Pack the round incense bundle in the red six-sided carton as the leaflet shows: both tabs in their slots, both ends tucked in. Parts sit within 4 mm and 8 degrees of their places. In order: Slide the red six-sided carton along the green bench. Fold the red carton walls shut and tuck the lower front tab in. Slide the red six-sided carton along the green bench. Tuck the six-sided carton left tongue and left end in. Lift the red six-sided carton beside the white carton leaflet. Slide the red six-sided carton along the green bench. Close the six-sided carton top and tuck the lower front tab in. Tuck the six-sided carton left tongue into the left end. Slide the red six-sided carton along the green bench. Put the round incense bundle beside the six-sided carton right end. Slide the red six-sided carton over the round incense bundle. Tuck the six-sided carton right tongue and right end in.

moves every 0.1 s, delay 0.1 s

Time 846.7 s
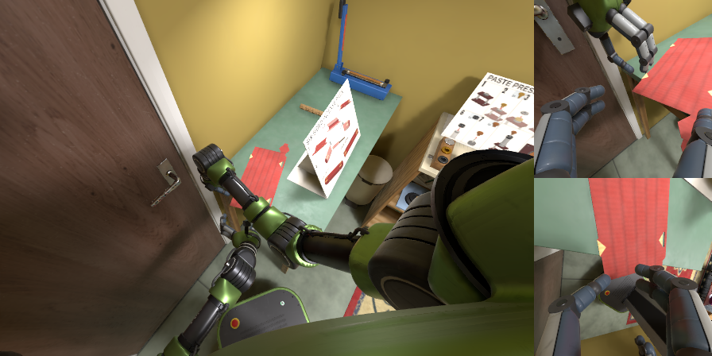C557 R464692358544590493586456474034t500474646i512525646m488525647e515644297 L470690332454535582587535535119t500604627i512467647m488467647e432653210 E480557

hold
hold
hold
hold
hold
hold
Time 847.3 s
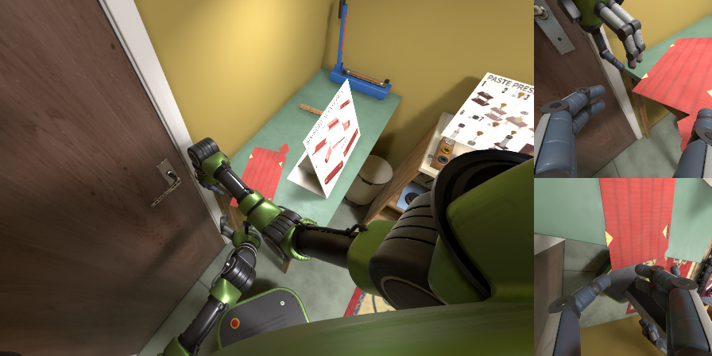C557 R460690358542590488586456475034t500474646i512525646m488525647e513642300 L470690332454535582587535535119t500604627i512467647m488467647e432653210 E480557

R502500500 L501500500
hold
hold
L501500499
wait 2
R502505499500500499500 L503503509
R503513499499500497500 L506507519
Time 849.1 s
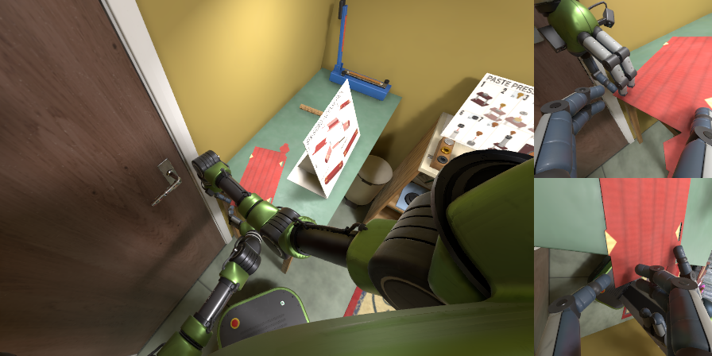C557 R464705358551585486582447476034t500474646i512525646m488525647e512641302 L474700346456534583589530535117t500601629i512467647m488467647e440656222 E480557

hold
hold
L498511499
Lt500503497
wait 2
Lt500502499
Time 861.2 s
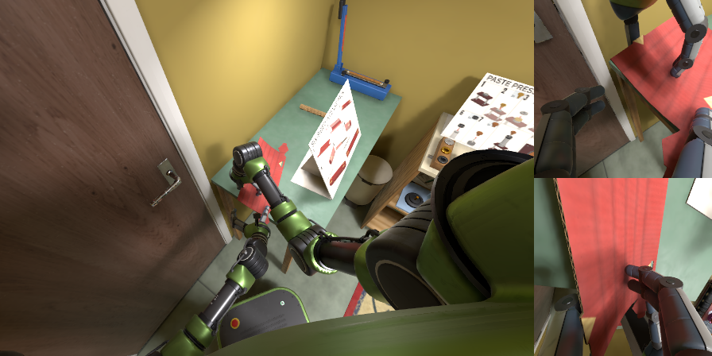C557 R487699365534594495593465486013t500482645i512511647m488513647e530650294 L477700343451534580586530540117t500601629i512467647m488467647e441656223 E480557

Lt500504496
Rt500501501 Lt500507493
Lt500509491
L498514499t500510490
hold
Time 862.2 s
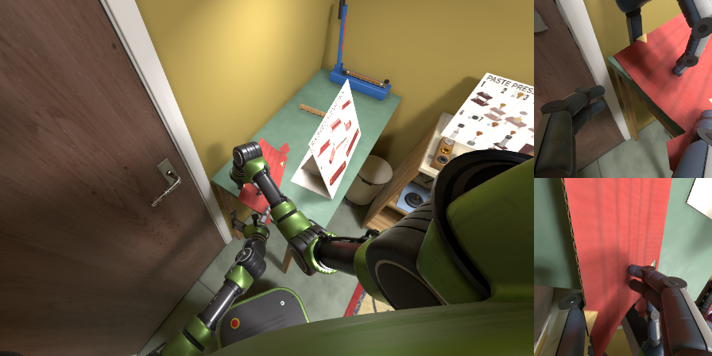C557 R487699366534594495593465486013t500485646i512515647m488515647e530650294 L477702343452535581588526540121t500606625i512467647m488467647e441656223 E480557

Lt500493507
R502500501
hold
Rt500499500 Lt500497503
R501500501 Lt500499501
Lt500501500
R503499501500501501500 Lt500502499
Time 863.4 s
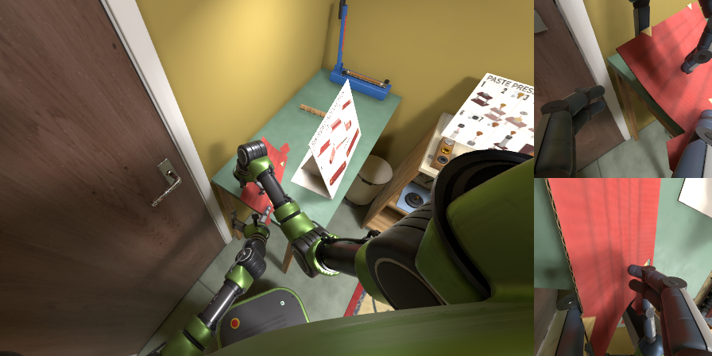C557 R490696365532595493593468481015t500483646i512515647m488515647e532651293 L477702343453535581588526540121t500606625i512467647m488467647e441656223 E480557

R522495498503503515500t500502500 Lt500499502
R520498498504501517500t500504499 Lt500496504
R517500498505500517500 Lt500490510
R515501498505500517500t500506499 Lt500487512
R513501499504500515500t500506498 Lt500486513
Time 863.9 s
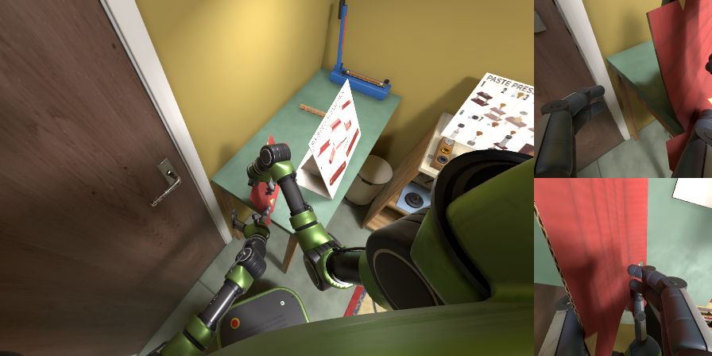C557 R497695365511599497596489476017t500481646i512515647m488515647e539654285 L477702343453536581588526540120t500604626i512467647m488467647e440656223 E480557

R510501499503501513500t500506498
R507501500502501509500t500506498 Lt500491508
Rt500506498 Lt500495504
Lt500499501
Lt500501499
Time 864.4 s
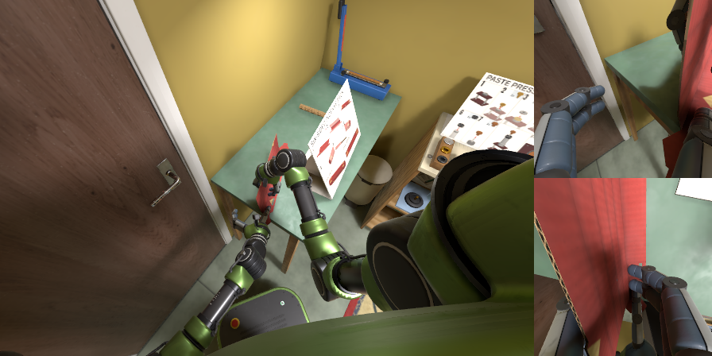C557 R499695364496600501597504475015t500483646i512515647m488515647e543655279 L477701343454535581588526539118t500603628i512467647m488467647e440656223 E480557

Lt500501499
Rt500505499 Lt500501499
hold
Lt500498502
Rt500503499i500495500m500496500 Lt500497503
R502503501t500501500m500495500 Lt500495505
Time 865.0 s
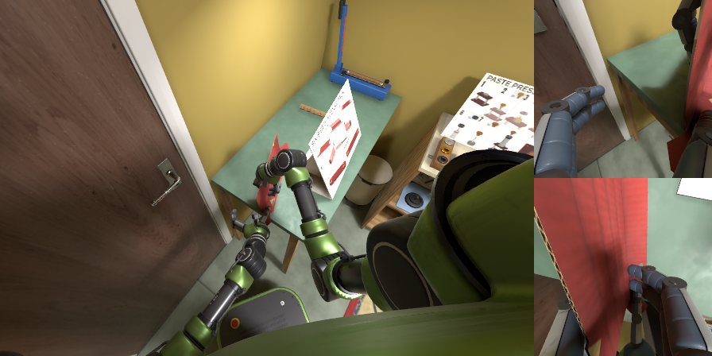C557 R499695364496600501597504475013t500484646i512515647m488515647e544655279 L477702343453535581588526540121t500606624i512467647m488467647e441656223 E480557

R502504501t500500499i500494500m500495500 Lt500494506
Rt500501500i500494500m500495500 Lt500493507
Rt500501500i500494500m500495500
R500502500500499502500t500501500m500495500
R499502501501500505500t500504498i500498498m500498499 Lt500496504
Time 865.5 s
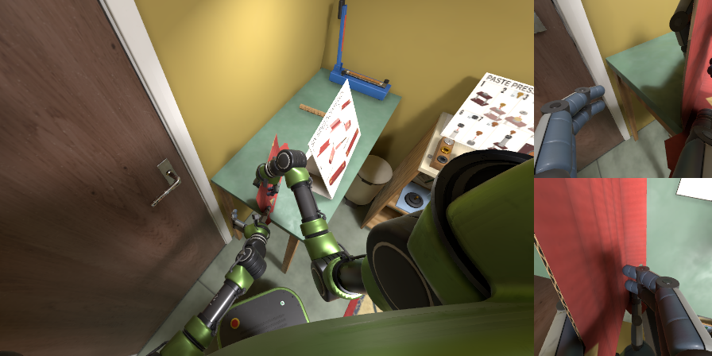C557 R499695365496600501597504475008t500482646i512507647m488508647e544655279 L477701343453535581588526539119t500604627i512467647m488467647e440656223 E480557

R497503501502500509500t500513495i500493496m500493496 Lt500497503
R497504501503500513500t500521490i500487493m500487493
R497506501504500516500t500525487i500483491m500484491 Lt500498502
R497507501505500518500t500522488i500483491
R497509501505500518500i500482490m500484492
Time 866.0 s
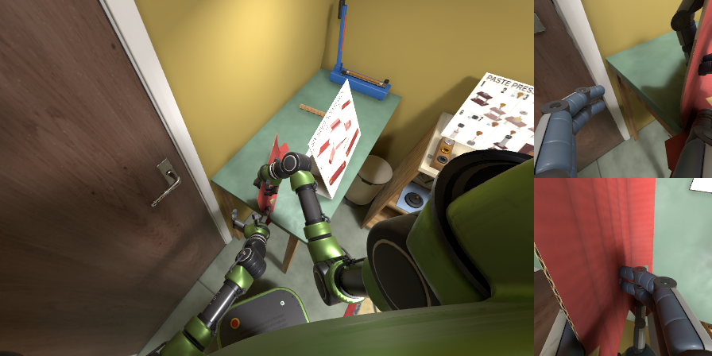C557 R498696365484599504596517476000t500489644i512503645m488503644e545655276 L477702343453535581588526539119t500604627i512467647m488467647e440656223 E480557

R497511501505500518500 Lt500498502
R498514501504500518500m500485492
R499515501504500518500
R499515501503500514500 Lt500498502
R499514501502500510500
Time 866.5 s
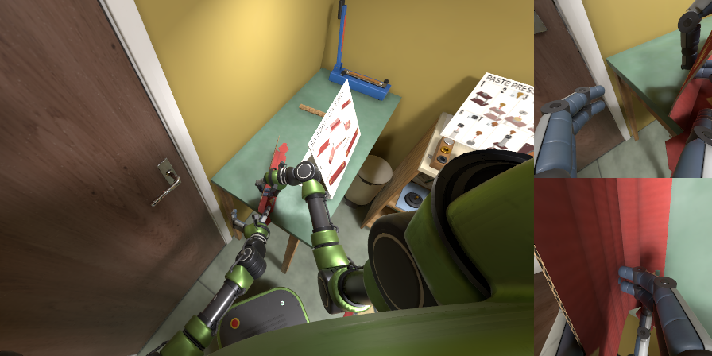C557 R497699365460591510589541478000t500488644i512502644m488503644e547656271 L477702343453535581588526540120t500604626i512467647m488467647e440656223 E480557

R499511501 Lt500498502
hold
Lt500497502
hold
R499505501500500500500 Lt500496503
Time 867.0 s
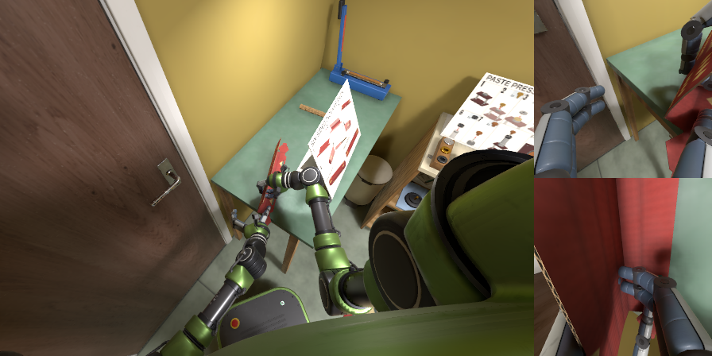C557 R497701366453587512585549479000t500488644i512502644m488502644e547656270 L477701344453535581588526540120t500605626i512467647m488467647e440656223 E480557

Lt500495505
Lt500494506
Lt500490509
Rt500512495i500491496m500493497 Lt500487512
Rt500501500i500499500m500499500 Lt500486512
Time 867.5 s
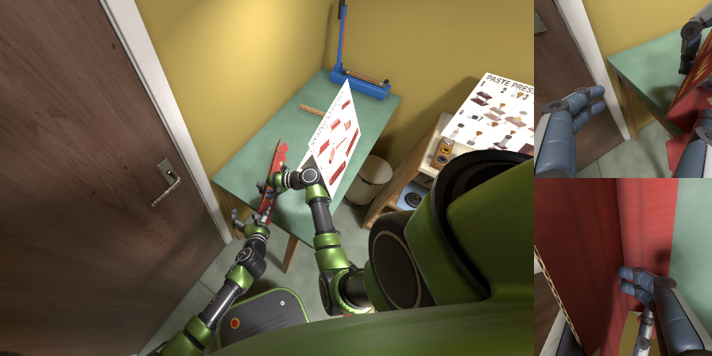C557 R497701365453587512585549479000t500488644i512502644m488502644e547656270 L477701343453535581588526540120t500604626i512467647m488467647e440656223 E480557

Rt500499500i500502500m500502500
Rt500498500i500503500m500503500 Lt500491508
Rt500498499i500505500m500504500 Lt500495504
Rm500503500 Lt500499500
Rt500498500m500503501 Lt500503497
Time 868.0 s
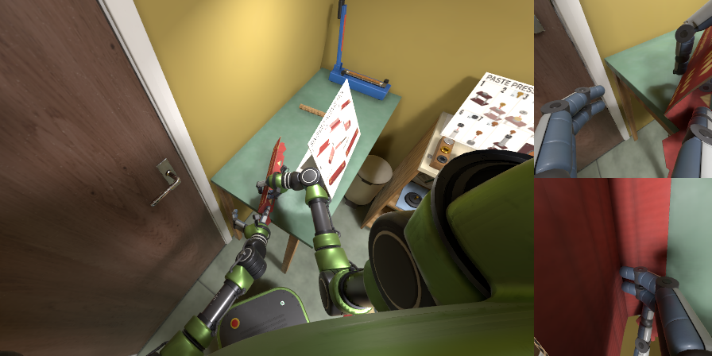C557 R496702365453587512585549479002t500485644i512504644m488504643e547656270 L477701343454535581588526539116t500601629i512467647m488467647e440656223 E480557

R500501500i500502501m500503501 Lt500503497
R500501500500500499500t500499500i500502501 Lt500500501
R499499501499500495500m500503501 Lt500496505
R497496502497500490500 Lt500492507
R495492503496500484500 Lt500492508
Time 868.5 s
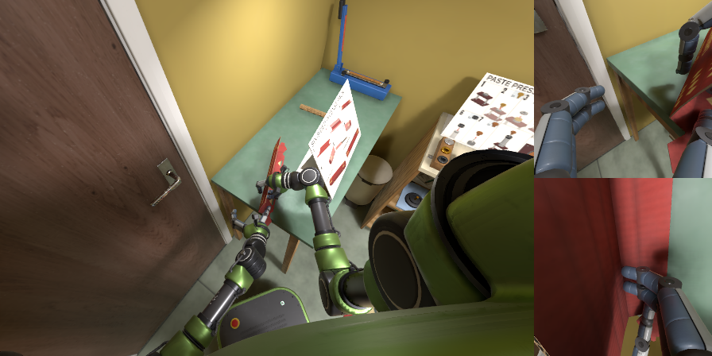C557 R497702365454588511586547479006t500483644i512507644m488507643e547656270 L477702343453535581588526540120t500605626i512467647m488467647e440656223 E480557

R493488504495499480500m500501501
R492484506495499477500i500499500m500499500
R490481507494500476500 Lt500496504
R489479508494500476500m500498499 Lt500498502
R488474508494500476500i500502500m500501500 Lt500501500
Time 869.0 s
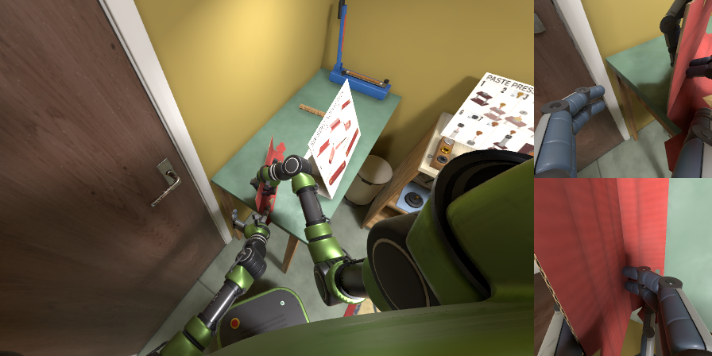C557 R494697366480598505595520477008t500483644i512507645m488508644e544655277 L477701343453535581588526539118t500602628i512467647m488467647e440656223 E480557

R486469509494500478500t500501501i500506501m500505501 Lt500502498
R486467509495500481500i500507501m500507502 Lt500504497
R488472507497501486500i500506501m500506502 Lt500504496
R492480505498500491500t500500501i500504501
Rm500502501 Lt500502498
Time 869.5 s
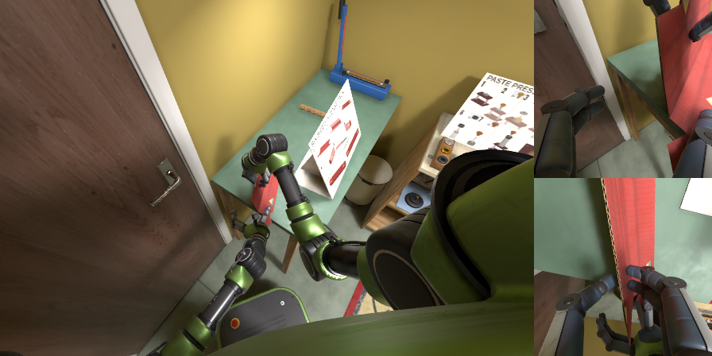C557 R490686369510600498597490477013t500484645i512513646m488513646e536652291 L477702343453535581588526540121t500605625i512467647m488467647e441656223 E480557

Lt500500499
Rm500501500 Lt500498502
Lt500496504
Lt500491509
Lt500487511
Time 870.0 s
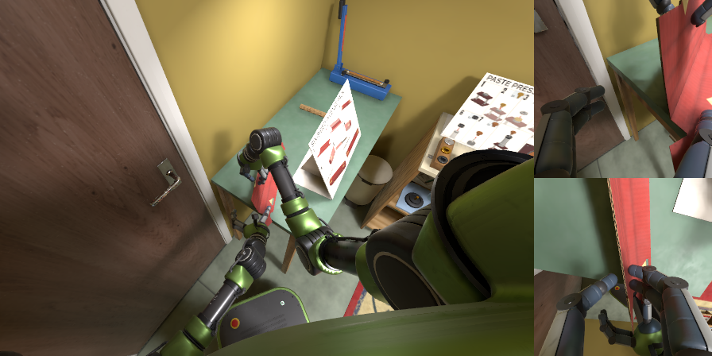C557 R489683370514599497596486477015t500483646i512515646m488515646e534651294 L477702343453535581588526540121t500605625i512467647m488467647e440656223 E480557

Lt500486512
Lt500488510
Lt500491508
R499501501 Lt500495504
R498501501 Lt500500501
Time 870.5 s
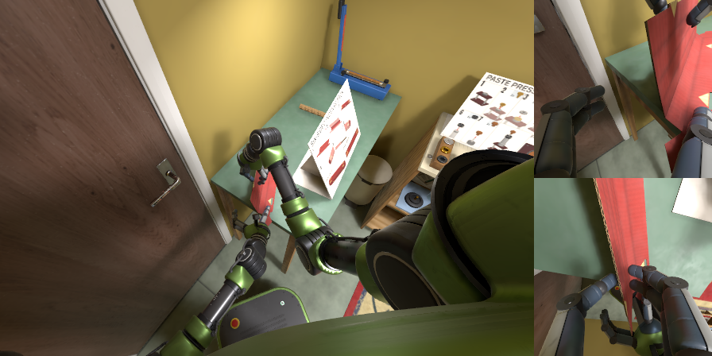C557 R489683370513599497596486477015t500483646i512515646m488516646e534651294 L477701343454535581588526539116t500600630i512467647m488467647e440656223 E480557

Lt500503497
Lt500505496
Lt500505495
hold
hold
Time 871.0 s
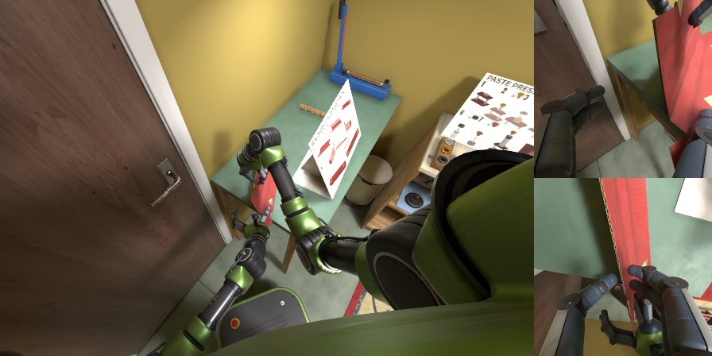C557 R488683370513599497596486477015t500483646i512515646m488516646e534651294 L477702343453535581588526540120t500605626i512467647m488467647e440656223 E480557

R499496498500495500500t500504500i500497500m500496500 Lt500502499
R497493497500490500500t500505500i500496500 Lt500501500
R497493497500490500500t500505500m500496500 Lt500498502
Rt500505500i500496500m500495500 Lt500497503
Rt500505500i500496500
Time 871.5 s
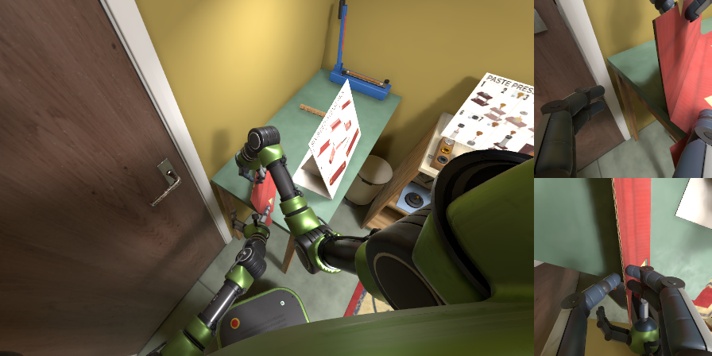C557 R487682369514599498598486486006t500488646i512512646m488512646e534650294 L477702343452535581588526540120t500604626i512467647m488467647e440656223 E480557

R499500501t500505500i500496500m500495500
R495503501t500504500i500496500m500495500
R489507502t500501500i500501500m500499500 Lt500499501
R481515503t500510495i500493497m500493497 Lt500501500
R474522504500500501500t500520488i500486493m500485492 Lt500501499
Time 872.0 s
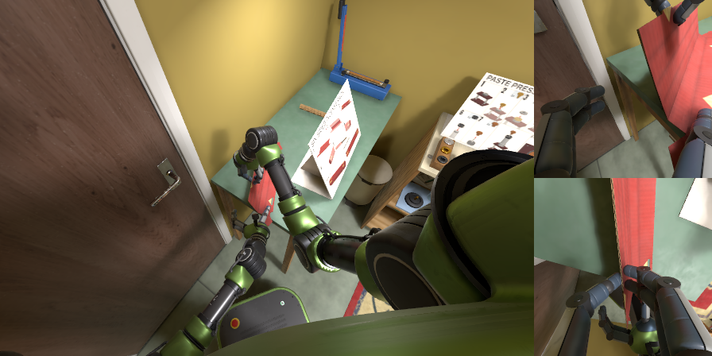C557 R485682370514599498598486487000t500492646i512509647m488508647e533650295 L477702343453535581588526540119t500604627i512467647m488467647e440656223 E480557

R472529504500500503500t500526483i500480490m500480489
R474533504501500507500 Lt500502498
R481534503502500513500 Lt500502498
R488532502503500518500
R495526501503500522500i500482491 Lt500501499
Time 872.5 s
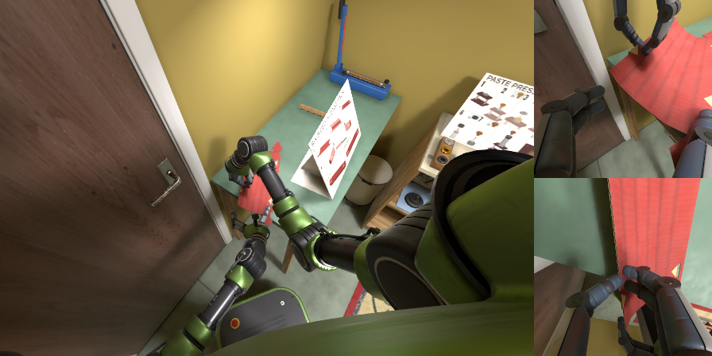C557 R475694371506600499599494487000t500493645i512508645m488507646e531649296 L477702343452535581588526540120t500605626i512467647m488467647e441656223 E480557

R500521500503500524500
R503517500503500525500 Lt500500501
R505514499504500525500
R506511499504500525500 Lt500499501
R506509499503500525500
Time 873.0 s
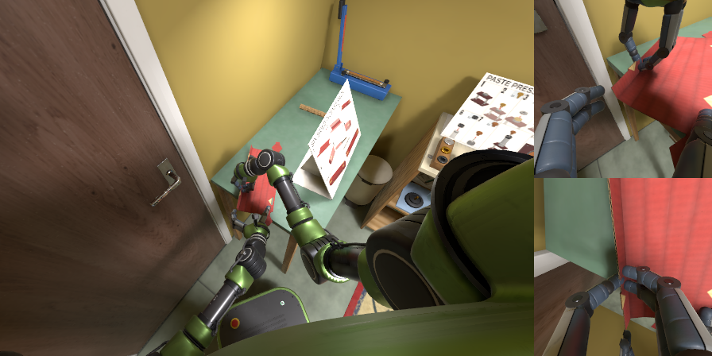C557 R474701371474597503596526488000t500493645i512507645m488507646e538653289 L477702343452535581588526540120t500604626i512467647m488467647e440656223 E480557

R506508499503500525500
R507507499503501525500
R507506500503501525500
R507506500503500524500
R506506500503500524500
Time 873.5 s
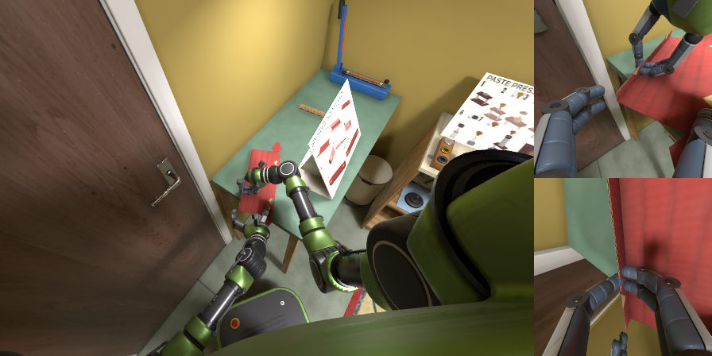C557 R475704371444582507581557489000t500493645i512507645m488507646e543654283 L477702343452535581588526540120t500604626i512467647m488467647e440656223 E480557

R506506500503500523500
R505505500503500520500
R504506500502500515500 Lt500499501
R502506500501500510500i500485493m500484492
Lt500498502
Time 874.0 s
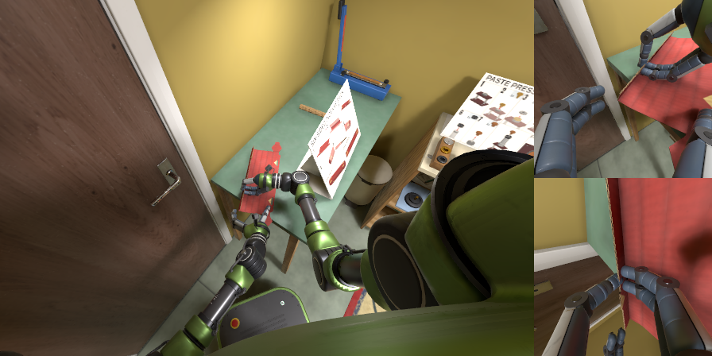C557 R476704371424564510564577492000t500492645i512505645m488505645e544654284 L477702344452535580588526541120t500604626i512467647m488467647e440656224 E480557

hold
R500506501500500502500
Lt500500501
Lt500501500
Lt500501499
Lt500502498
R500506501500500499500 Lt500503498
R499505501499500496500
R499504501499500492500
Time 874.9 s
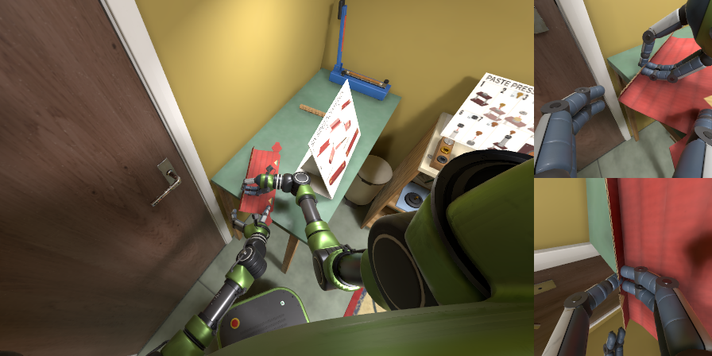C557 R477703371423563510562578492000t500491645i512505645m488505645e544654284 L477701344452535580587526541120t500604626i512467647m488467647e440656224 E480557

R500502501498500490500
R501502501499500491500 Lt500501499
R503501500499500493500 Lt500500501
R504501500499500495500 Lt500498502
R505501500499500496500 Lt500497503
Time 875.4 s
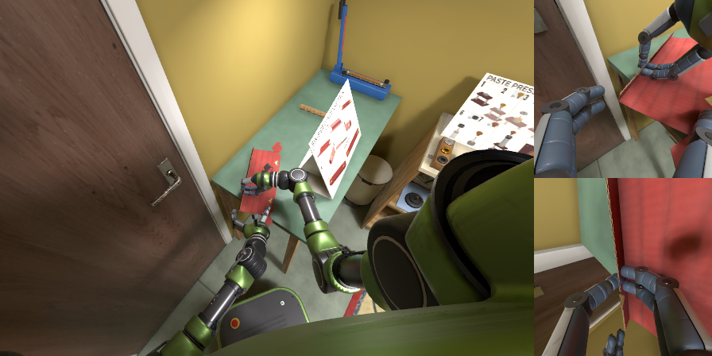C557 R477704371431572509572569490000t500492645i512505645m488505645e545654282 L477701343452535580588526541121t500605625i512467647m488467647e441656223 E480557

R505501500499500497500
Lt500497503
R504501499
R504501499500500499500
hold
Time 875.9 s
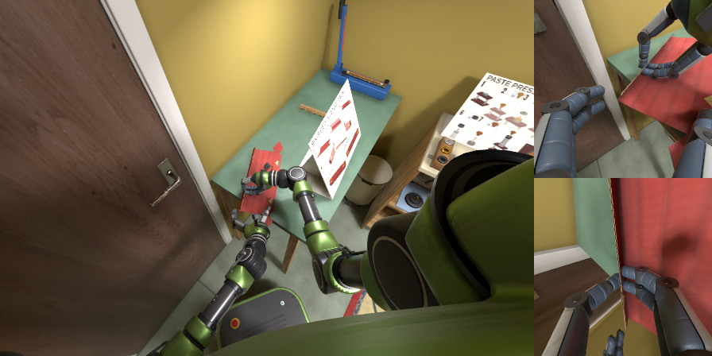C557 R477704371434575509574566490000t500492645i512506645m488505645e544654282 L477702343453535581588526540120t500604626i512467647m488467647e441656223 E480557

Lt500498502
R503501499
hold
hold
R505501499500499502500
R506502498500499504500
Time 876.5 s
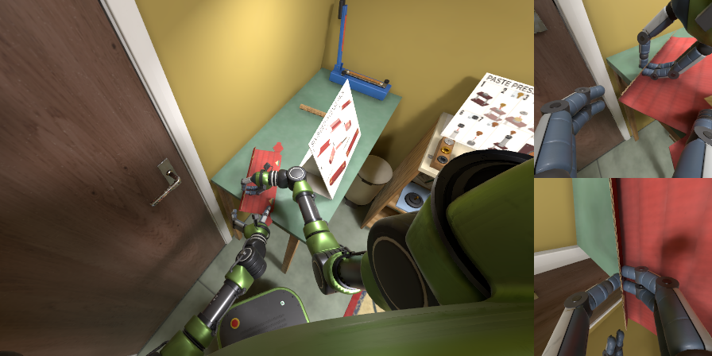C557 R477704371435575509575566490000t500492645i512506645m488505645e544654282 L477702343453535581588526540120t500604626i512467647m488467647e441656223 E480557

R508502498501500505500
R508502498501500505500 Lt500497503
R507502498500500504500 Lt500496504
Lt500495505
Lt500494506
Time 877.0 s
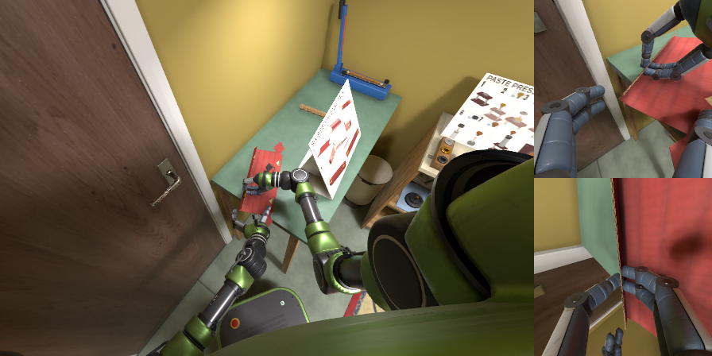C557 R478704371430571510570571490000t500492645i512505645m488505645e545655282 L477702343453535581588526540120t500605626i512467647m488467647e441656223 E480557

hold
Lt500494506
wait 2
Rt500514493i500493497m500492497
Rt500499500i500500501m500499500
Rt500499500i500502500m500502500 Lt500494505
Rt500499500i500504500m500504500
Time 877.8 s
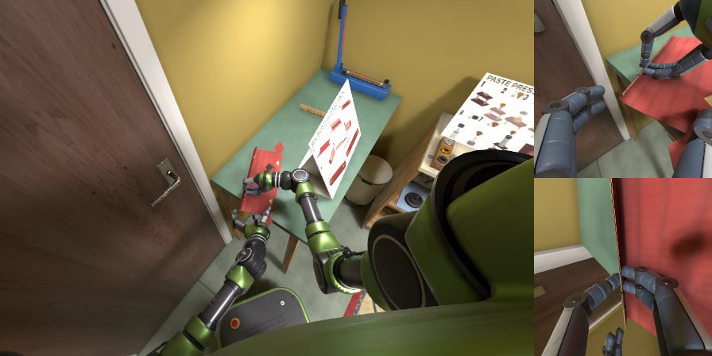C557 R479704371430571510570571490000t500490645i512505646m488505646e545655282 L477702343453535581588526539119t500604626i512467647m488467647e440656223 E480557

Rt500500498i500506500m500506500
Rt500498498i500511501m500511501 Lt500494505
Rt500499498i500513502m500513502
Rt500500498i500515503m500515503 Lt500493507
Ri500516504m500516504 Lt500490509
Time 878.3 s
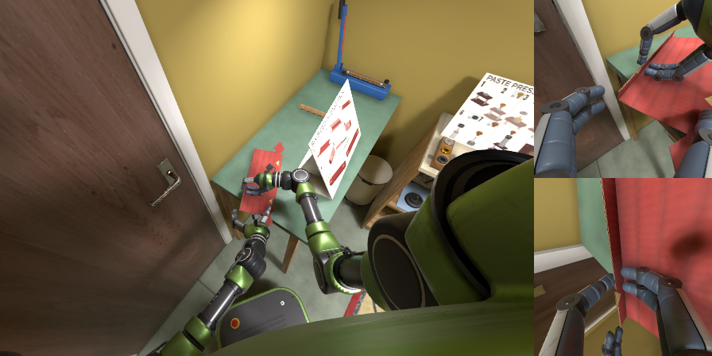C557 R479703371430571510570571490008t500482646i512507644m488507644e545655282 L477702343453536581588526540120t500605625i512467647m488467647e441656223 E480557

Ri500515504m500515504 Lt500488511
R502504499500500498500i500515503m500515503 Lt500486512
R500504499499500495500t500501501i500515504m500515503
R497504500498500490500i500515503m500515503 Lt500490508
R495503500497500484500t500500501i500514503m500514503 Lt500494505
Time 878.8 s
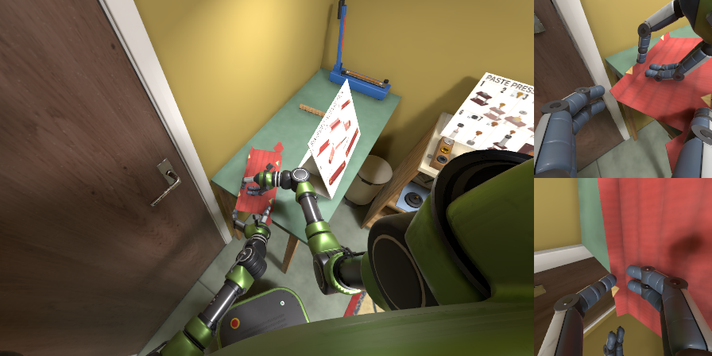C557 R478703371431572510571569490014t500483645i512514646m488514646e544655282 L477701343454535581588526539117t500601629i512467647m488467647e440656223 E480557

R493501501497500480500i500513503m500513503 Lt500497503
R492500501496500477500i500512503 Lt500498502
R492499502496501476500 Lt500499501
R493499502496501475500t500501499i500506501m500506501 Lt500500501
R494499502497501475500t500504499i500497499m500497499 Lt500501500
